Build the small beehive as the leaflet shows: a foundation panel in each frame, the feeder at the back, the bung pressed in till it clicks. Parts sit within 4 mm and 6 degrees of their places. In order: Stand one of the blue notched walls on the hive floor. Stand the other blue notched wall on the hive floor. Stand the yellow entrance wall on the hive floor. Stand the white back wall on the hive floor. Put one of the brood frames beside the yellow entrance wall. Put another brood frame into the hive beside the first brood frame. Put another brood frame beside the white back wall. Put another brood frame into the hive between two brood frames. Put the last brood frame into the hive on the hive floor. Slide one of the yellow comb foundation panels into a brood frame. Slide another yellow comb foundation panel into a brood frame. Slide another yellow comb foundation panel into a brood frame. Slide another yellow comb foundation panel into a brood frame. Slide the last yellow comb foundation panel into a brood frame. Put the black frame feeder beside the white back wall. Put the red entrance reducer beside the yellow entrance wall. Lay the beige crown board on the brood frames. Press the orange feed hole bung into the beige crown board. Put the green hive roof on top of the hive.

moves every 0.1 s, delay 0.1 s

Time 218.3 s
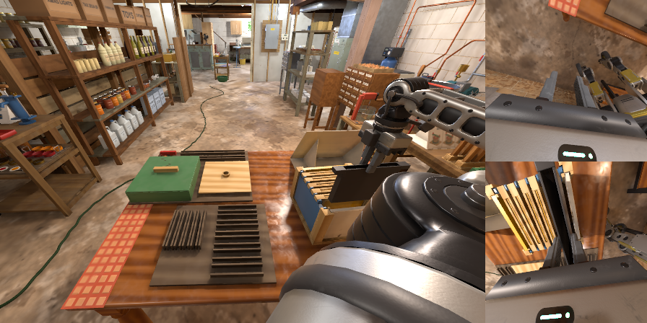C535 R594583355500600500511500401020e611537286 L402584258500600500599500512034e387530188 E454536

R500531501e500505499
R500538500e500509498
R500541500e500508499
R500540500e499507502
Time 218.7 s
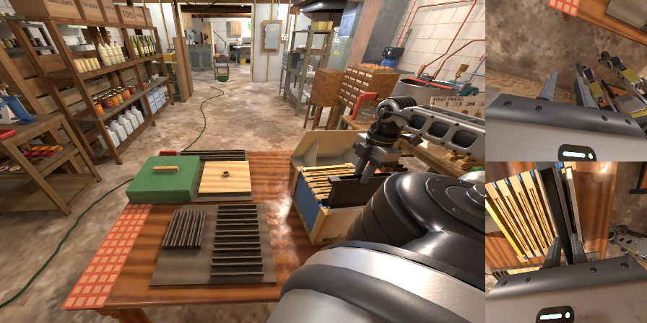C535 R594596356500600500512500401020e611540286 L402584258500600500599500512034e387530188 E454536

R500536500
R500531500
R500525499
R500517500
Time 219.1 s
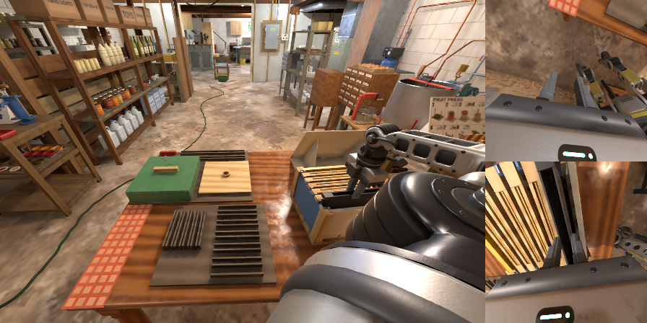C535 R594613356500600500512500401020e611542288 L402584258500600500599500512034e387530188 E454536

R500511500
R500507500
R500504500
Re500503499
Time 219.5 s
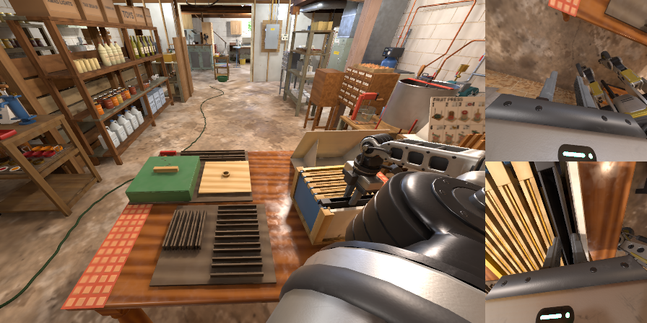C535 R594619356500600500512500401020e610543289 L402584258500600500599500512034e387530188 E454536

hold
R500499500
hold
hold
R500500500500500499510
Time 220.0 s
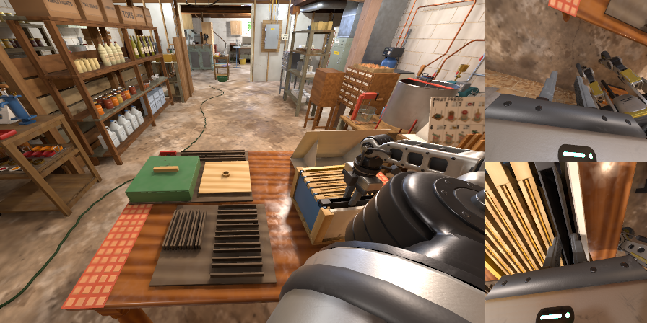C535 R594619356500600500512500401020e610543289 L402584258500600500599500512034e387530188 E454536

R500500500500500499504
hold
hold
R499495499
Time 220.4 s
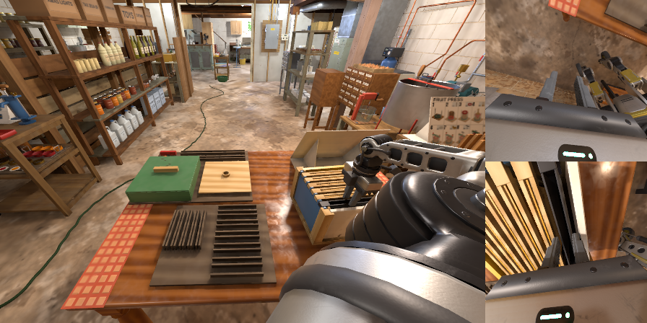C535 R594619356500600500512500401024e610543289 L402584258500600500599500512034e387530188 E454536

R497485498
R490482492501501498500
R480488485501502496500e502497492
R475493482500502495540e502498493
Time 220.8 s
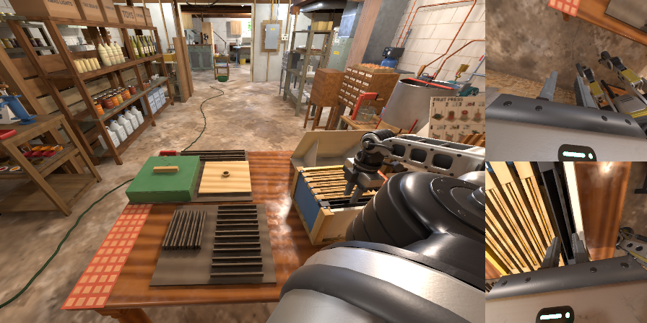C535 R592614354502600500511500401024e611541287 L402584258500600500599500512034e387530188 E454536

R478495484500502495540e501497497
R484497489500502497540e500498500
R490499493500501498540
R494500496500500499534
